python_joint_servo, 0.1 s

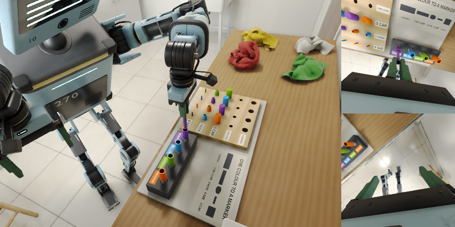R joints 150 42 -89 104 -65 104 -115, 461 -196 290, 0 0 -100, 0 -100 0, 110. L joints 144 40 -100 99 107 -92 82, 520 200 197, 0 0 -100, 41 -91 0, 10. Torso joints 336. Base. Camera 910 -143 702, -58 42 -70, 66 75 -9
right.servo_j([2.618, 0.735, -1.556, 1.815, -1.127, 1.807, -2.005])
right.gripper.move(0.110)
left.servo_j([2.516, 0.699, -1.745, 1.729, 1.871, -1.603, 1.428])
left.gripper.move(0.010)
torso.move(0.336)
base.move(0.000, 0.000, 0.000)

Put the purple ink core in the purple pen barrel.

left.servo_j([2.490, 0.706, -1.752, 1.745, 1.847, -1.579, 1.435])
left.gripper.move(0.000)
